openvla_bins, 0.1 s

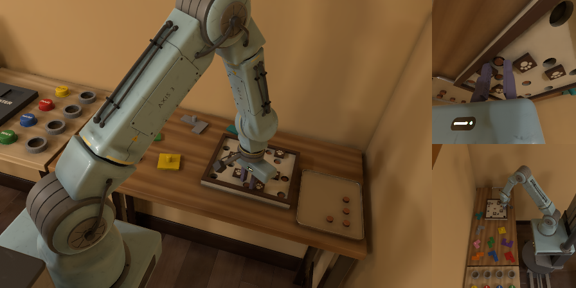R 80 93 958, -8 75 66, -68 -53 52, 22. Base. Camera 726, 7 -76 -65

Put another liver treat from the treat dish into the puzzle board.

128 128 128 128 128 128 107 128 128 128
